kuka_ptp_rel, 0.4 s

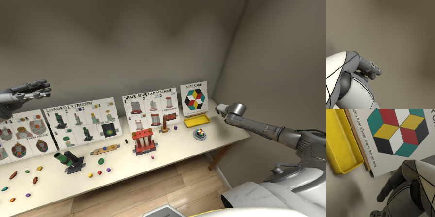R joints 9 71 -34 86 26 -30 18, 593 -673 90, 14 -49 -86, 97 25 1, 9, tips 16 33 134, 16 69 136, 7 47 80, -11 44 71. L joints 10 66 -3 134 37 -32 133, 598 287 516, 44 -90 -1, -89 -44 12, 104, tips 9 10 133, 25 -112 135, 7 -113 135, -11 -113 131. Torso joints 844. Base. Camera 134 -26 730, 71 -22 -67, -30 -95 0

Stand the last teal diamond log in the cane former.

R: PTP_REL {A1 15.63, A2 2.37, A3 -22.17, A4 -18.54, A5 28.80, A6 17.82, A7 -23.17}
R: GRIP(8.5)
L: PTP_REL {A1 -0.04, A2 0.01, A3 0.05, A4 0.04, A5 0.01, A6 -0.01, A7 0.01}
